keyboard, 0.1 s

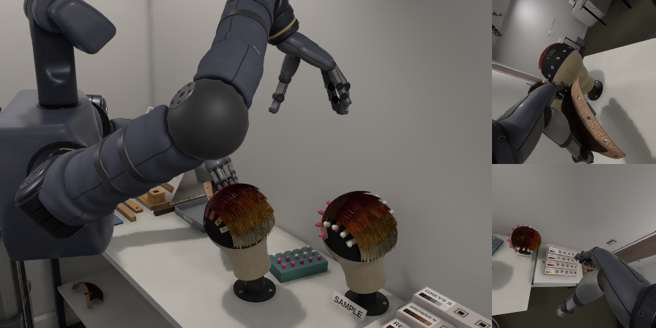R 115 230 896, 0 100 0, 98 0 21, 96, tips 15 -12 123, 21 106 124, 4 106 125, -13 107 122, -28 104 102. L -47 644 1447, 42 90 -12, -15 20 97, 96, tips 15 24 116, 22 -120 116, 4 -117 119, -12 -112 119, -28 -108 100. Base. Camera 849, 1 36 93, 100 -3 0

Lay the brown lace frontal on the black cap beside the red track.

L> a3 r11 s9 e3 l3
